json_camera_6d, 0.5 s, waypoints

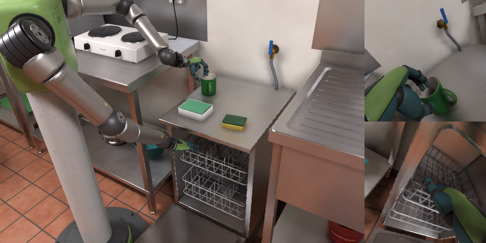R -15 175 1537, 4 79 62, 71 -46 54, 28, tips 55 104 74, 26 140 102, 4 154 102, -18 145 97, -40 120 88. L 97 -221 1547, 43 70 57, -66 68 -32, 33, tips 15 -23 124, 24 -71 125, 7 -71 125, -10 -40 66, -22 -40 60. Camera 1361, -7 -83 -56
{"right": {"position": [-0.015, 0.175, 1.537], "rotation": [-0.705, -0.416, 0.574, 0.708, -0.458, 0.537], "gripper": 0.028, "thumb": [0.055, 0.104, 0.074], "index": [0.026, 0.140, 0.102], "middle": [0.004, 0.154, 0.102], "ring": [-0.018, 0.145, 0.097], "little": [-0.040, 0.120, 0.088]}, "left": {"position": [0.097, -0.221, 1.547], "rotation": [0.612, 0.241, -0.753, -0.662, 0.677, -0.321], "gripper": 0.033, "thumb": [0.015, -0.023, 0.124], "index": [0.024, -0.071, 0.125], "middle": [0.007, -0.071, 0.125], "ring": [-0.010, -0.040, 0.066], "little": [-0.022, -0.040, 0.060]}}

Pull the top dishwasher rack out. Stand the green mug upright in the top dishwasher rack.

{"right": {"position": [-0.021, 0.201, 1.533], "rotation": [-0.704, -0.351, 0.618, 0.710, -0.324, 0.625], "gripper": 0.028, "thumb": [0.055, 0.103, 0.075], "index": [0.027, 0.142, 0.098], "middle": [0.004, 0.153, 0.102], "ring": [-0.018, 0.145, 0.097], "little": [-0.040, 0.122, 0.085]}, "left": {"position": [0.100, -0.192, 1.566], "rotation": [0.609, 0.240, -0.756, -0.662, 0.678, -0.319], "gripper": 0.018, "thumb": [0.015, -0.030, 0.124], "index": [0.024, -0.063, 0.125], "middle": [0.007, -0.061, 0.125], "ring": [-0.010, -0.040, 0.066], "little": [-0.021, -0.040, 0.060]}}
